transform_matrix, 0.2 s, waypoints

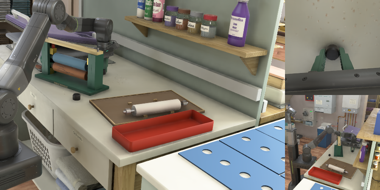R 708 197 21, 0 0 -100, -98 -17 0, 30. Camera -444 -1162 570, 69 64 -35, 70 -71 7
matrix: 0.173 -0.985 0.003 0.708 -0.985 -0.173 0.001 0.197 -0.001 -0.004 -1.000 0.021; gripper: 0.030

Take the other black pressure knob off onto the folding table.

matrix: 0.173 -0.985 0.004 0.708 -0.985 -0.173 0.001 0.197 -0.001 -0.004 -1.000 0.016; gripper: 0.000
